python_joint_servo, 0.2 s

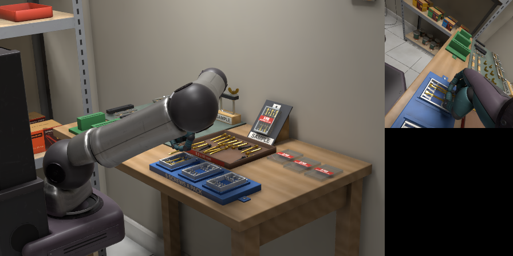R joints 61 63 90 105 -34 66 -52, 433 63 45, -12 -6 -99, 3 100 -6, 0, tips 18 37 106, 19 53 107, 7 45 64, -10 42 58, -22 41 52. Torso joints 482. Base. Camera -537 -1192 653, 60 74 -32, 77 -64 -4
arm.servo_j([1.062, 1.105, 1.576, 1.828, -0.587, 1.156, -0.900])
arm.gripper.move(0.000)
arm.move_thumb(0.018, 0.037, 0.106)
arm.move_index(0.019, 0.053, 0.107)
arm.move_middle(0.007, 0.045, 0.064)
arm.move_ring(-0.010, 0.042, 0.058)
arm.move_little(-0.022, 0.041, 0.052)
torso.move(0.482)
base.move(0.000, 0.000, 0.000)

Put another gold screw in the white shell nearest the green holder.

arm.servo_j([1.065, 1.107, 1.575, 1.840, -0.584, 1.151, -0.897])
arm.move_thumb(0.018, 0.040, 0.104)
arm.move_index(0.020, 0.051, 0.106)
arm.move_ring(-0.010, 0.041, 0.058)
